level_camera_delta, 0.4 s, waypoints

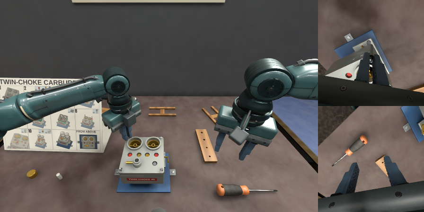R 189 325 235, -1 100 0, -90 -1 43, 50. L -112 382 338, 0 100 0, 65 0 76, 8. Base. Head 0 37. Camera 519, 0 60 80, 100 0 0

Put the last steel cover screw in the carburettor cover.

L500500500500500500515 B500500500
